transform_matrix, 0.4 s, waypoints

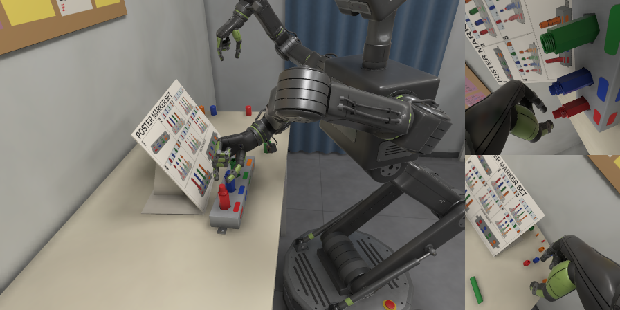R 340 -425 306, 1 -1 -100, 100 9 0, 27, tips 15 18 125, 15 76 126, 7 44 74, -10 40 66, -21 39 60. L 478 87 131, 49 78 -39, -85 53 0, 9, tips 16 -28 124, 16 -61 126, 7 -44 67, -10 -42 59, -22 -41 54. Base. Camera 544 728 599, -13 -84 -53, -98 20 -8
right matrix: -0.086 0.996 0.006 0.340 0.996 0.086 -0.014 -0.425 -0.014 0.004 -1.000 0.306; gripper: 0.027; thumb: 0.015 0.018 0.125; index: 0.015 0.076 0.126; middle: 0.007 0.044 0.074; ring: -0.010 0.040 0.066; little: -0.021 0.039 0.060
left matrix: -0.204 -0.846 0.492 0.478 -0.331 0.533 0.779 0.087 -0.921 -0.004 -0.389 0.131; gripper: 0.009; thumb: 0.016 -0.028 0.124; index: 0.016 -0.061 0.126; middle: 0.007 -0.044 0.067; ring: -0.010 -0.042 0.059; little: -0.022 -0.041 0.054
base: 0.000 0.000 0.000

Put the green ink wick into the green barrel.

right matrix: -0.086 0.996 0.006 0.339 0.996 0.086 -0.013 -0.425 -0.014 0.004 -1.000 0.306; little: -0.021 0.040 0.060
left matrix: -0.379 -0.858 0.346 0.432 -0.635 0.513 0.577 -0.020 -0.673 -0.001 -0.739 0.150; gripper: 0.018; thumb: 0.015 -0.023 0.124; index: 0.015 -0.070 0.125; middle: 0.007 -0.042 0.072; ring: -0.010 -0.042 0.062; little: -0.022 -0.041 0.057
